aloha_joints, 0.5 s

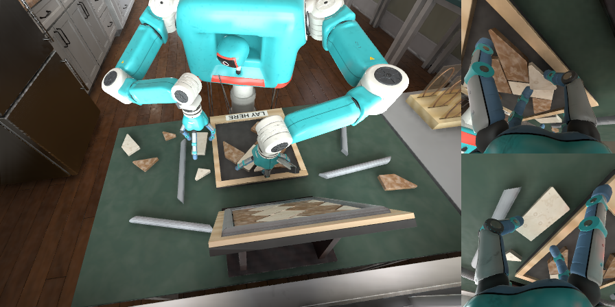R joints 61 31 -57 111 -111 105 164, 380 -89 55, 0 0 -100, -17 99 0, 63, tips 0 -38 123, 92 0 112, 0 38 123, -96 0 109. L joints 74 43 -71 89 -84 88 80, 454 152 56, -23 -8 -97, 91 34 -24, 29, tips 0 21 124, 82 0 118, 0 -22 125, -83 0 118. Torso joints 405. Base. Camera 831 160 629, -57 -17 -81, -22 97 -5
[1.296, 0.744, -1.234, 1.548, -1.472, 1.545, 1.391, 0.23, 0.000, 0.021, 0.124, 0.082, 0.000, 0.118, 0.000, -0.022, 0.125, -0.083, 0.000, 0.118, 1.068, 0.533, -0.993, 1.944, -1.937, 1.828, 2.864, 0.50, 0.000, -0.038, 0.123, 0.092, 0.000, 0.112, 0.000, 0.038, 0.123, -0.096, 0.000, 0.109, 0.405, 0.000, 0.000, 0.000]

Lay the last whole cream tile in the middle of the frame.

[1.296, 0.749, -1.233, 1.556, -1.472, 1.544, 1.394, 0.12, 0.000, 0.013, 0.121, 0.082, 0.000, 0.118, 0.000, -0.011, 0.121, -0.083, 0.000, 0.119, 1.070, 0.529, -0.994, 1.942, -1.937, 1.829, 2.866, 0.51, 0.000, -0.038, 0.123, 0.095, 0.000, 0.109, 0.000, 0.038, 0.123, -0.096, 0.000, 0.109, 0.406, 0.000, -0.001, 0.011]
